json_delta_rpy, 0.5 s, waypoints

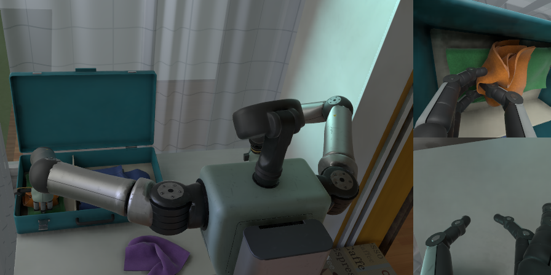R 564 -258 144, 8 -18 -98, -100 -1 -8, 43, tips 0 -31 145, 23 102 129, 0 30 147, -23 103 129. L 593 587 52, 26 7 -96, 96 0 27, 2, tips 0 4 142, 23 0 142, 0 -16 148, -23 -2 143. Base. Camera -670 447 1320, 76 -28 -59, -26 -96 13

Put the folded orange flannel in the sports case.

{"right": {"position": {"x": 0.0, "y": -0.8, "z": -0.2}, "rotation": {"roll": 0.2, "pitch": 0.7, "yaw": 0.0}, "thumb": {"thumb_x": 0.0, "thumb_y": -0.1, "thumb_z": -0.1}, "index": {"index_x": 0.0, "index_y": 0.3, "index_z": 0.1}, "middle": {"middle_x": 0.0, "middle_y": -0.5, "middle_z": -0.1}, "ring": {"ring_x": 0.0, "ring_y": 0.2, "ring_z": 0.1}}, "left": {"position": {"x": -5.8, "y": 0.3, "z": -5.0}, "rotation": {"roll": -0.6, "pitch": 2.8, "yaw": -0.1}, "grip": 0.00, "thumb": {"thumb_x": 0.0, "thumb_y": -17.9, "thumb_z": -11.3}, "index": {"index_x": 0.0, "index_y": 3.6, "index_z": -2.0}, "middle": {"middle_x": 0.0, "middle_y": 20.5, "middle_z": -7.8}, "ring": {"ring_x": 0.0, "ring_y": 4.4, "ring_z": -2.5}}, "base": {"forward": -0.2, "left": 0.0, "turn_left": 0.0}}
